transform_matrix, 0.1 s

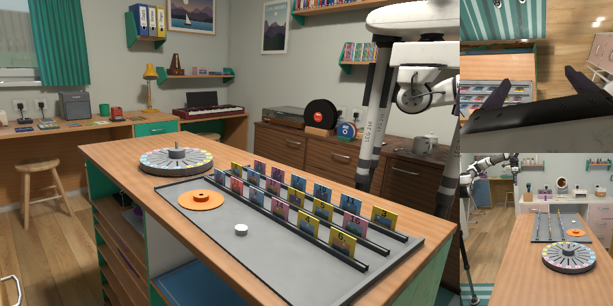R 612 188 253, 0 0 -100, 0 100 0, 110. Base. Camera 1408 145 336, -75 -60 -29, -63 77 2
matrix: -1.000 0.000 0.001 0.612 0.000 1.000 -0.001 0.188 -0.001 -0.001 -1.000 0.253; gripper: 0.110
base: 0.000 0.000 0.000

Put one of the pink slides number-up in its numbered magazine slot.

base: 0.005 -0.008 0.000
